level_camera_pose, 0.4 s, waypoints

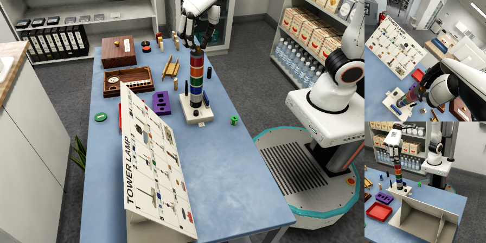R 49 409 770, -5 100 -1, -92 -5 -39, 16, tips 21 49 176, 34 86 177, 9 87 177, -15 61 79, -31 59 72. Base. Camera 710, -1 71 70, 100 2 0
R512602442495600499408495461016t500500500i500500500m500500500r500500500l500500500 B500500500

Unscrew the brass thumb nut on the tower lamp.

R512603443498600496433496426001t500507498i499497499m500497499r500501500l501500500
